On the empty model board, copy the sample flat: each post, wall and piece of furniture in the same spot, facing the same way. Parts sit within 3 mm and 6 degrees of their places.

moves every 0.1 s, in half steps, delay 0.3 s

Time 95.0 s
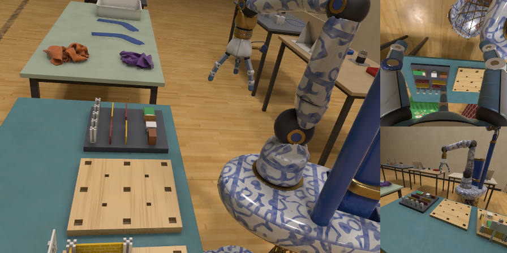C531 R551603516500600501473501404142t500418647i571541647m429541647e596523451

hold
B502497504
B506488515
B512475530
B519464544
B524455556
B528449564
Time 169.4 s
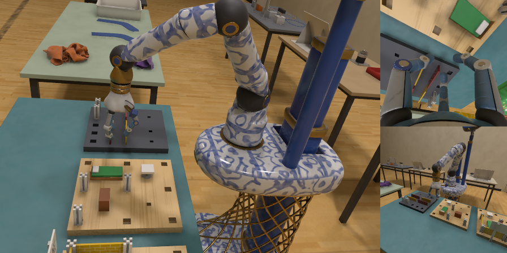C531 R455644476497600498401496486044t500470646i526515647m474515646e523542459

R450496602502498501500
R450496602
R451496601502498501500
R453500600e446542554
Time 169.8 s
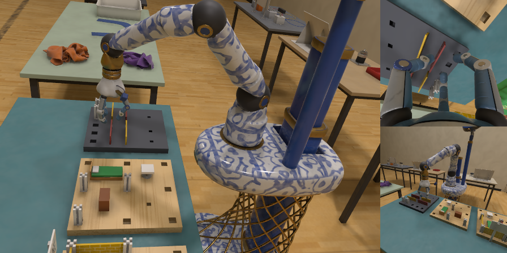C531 R444643497498600498401497485044t500470646i526515647m474515646e510548468

R454506598500498500500
R459516582
R471526562502500501500
R484530534502500501500
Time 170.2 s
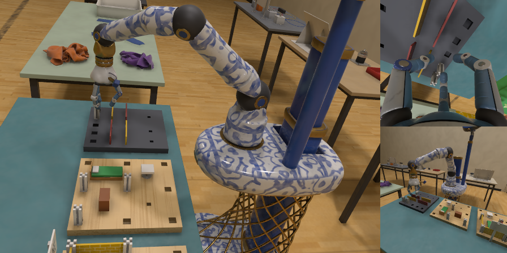C531 R434643519498600499401498483044t500470646i526515647m474515646e499557480

R492528512
R499522502502500501500
R501512498
hold
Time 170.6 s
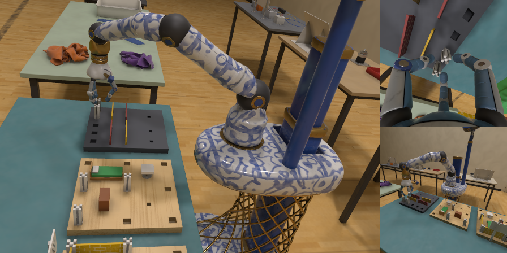C531 R429648530499600500401499483044t500470646i526515647m474515646e493563487

R500502500
hold
hold
R500506500t500501500i499500500
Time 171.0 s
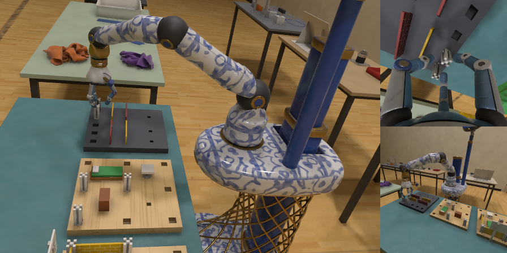C531 R429650530499600500401499483044t500470646i526515647m474515646e493564487

R503514499t500505500i496498500m504498500
R503522499499500497500
R500526500t500504500i496498500m504498500
R499524502t500504500i496498500m504498500
R500520500t500504500i496498500m504498500
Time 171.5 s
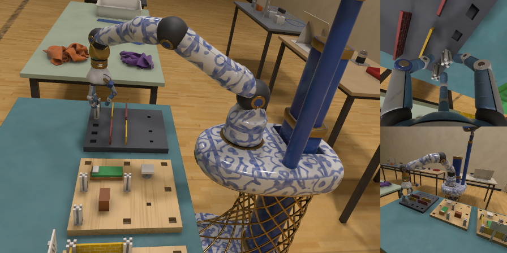C531 R429652530499600500401499483040t500473646i524514647m475515646e493565487

R502512501t500504500i496497500m504497500
R500506500t500504500i496497500m504497500
R500502500t500504500i496497500m504497500
Rt500504500i495498500m504498500
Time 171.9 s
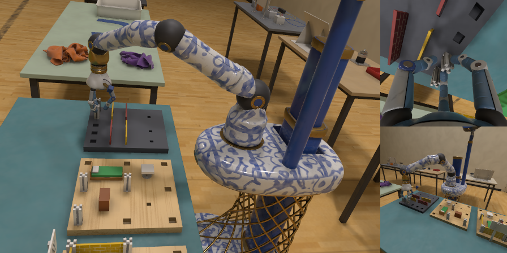C531 R429657530500600500401500483029t500478646i520512647m480512646e491567487

Rt500504500i495498500m504498500
Rt500504500i500500499m500501500
Rt500504500i500501499
Rt500504500m500501499
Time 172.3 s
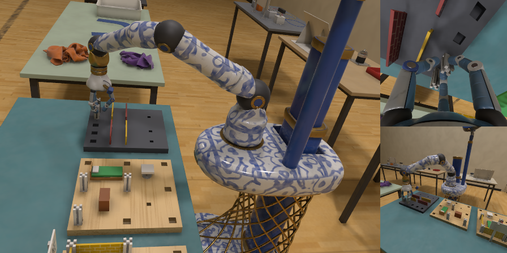C531 R429658530500600500401500483020t500483646i516509647m483509647e491567487

Rt500504500
Rt500504500
Rt500504500
Rt500505500
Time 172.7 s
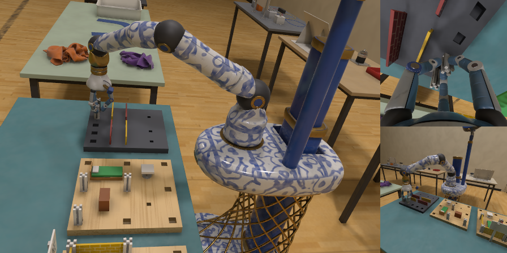C531 R429658530500600500401500483018t500488646i517509647m483510647e491567487

Rt500505500
Rt500502498i495497498m505497498
Rt500507495i487492494m512493494
Rt500512491i480488488m519489489
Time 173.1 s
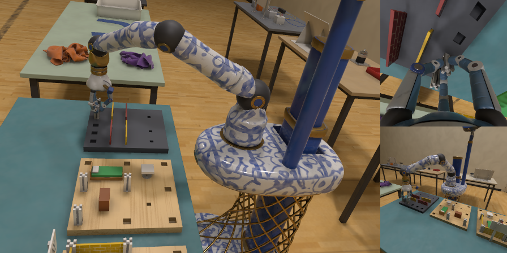C531 R429658530500600500401500483015t500492647i517510647m483510646e491567487

R500498500t500513492m519490489
R500494500
R500486500t500511493i481491489
R501476498
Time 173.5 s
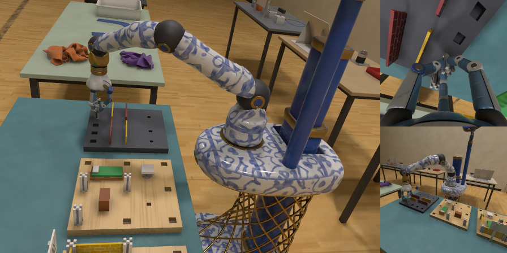C531 R429658530500600500401500483010t500495645i515507646m484508645e491567487

R502466496
R503462479499500502500e513480482
R505464460
R510472436499500502500
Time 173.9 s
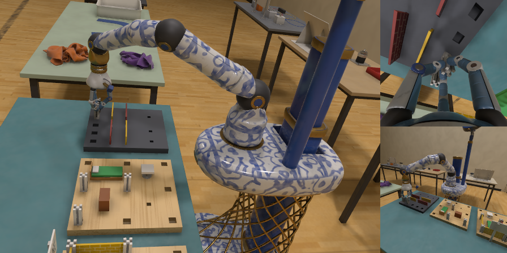C531 R429654530500600500401500483010t500495644i515507646m484508645e493565487

R512480422
R515488407499500502500
R514494399e532476440
R516496395499500502500e533482438
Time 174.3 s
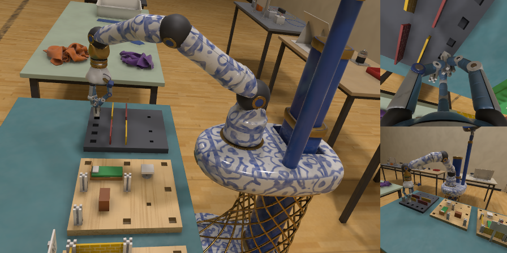C531 R430648520498600499401498483010t500495644i515507646m484508645e498559479

R516496395
R516496395499500502500
R516496395t500510494m519492489
R516498395
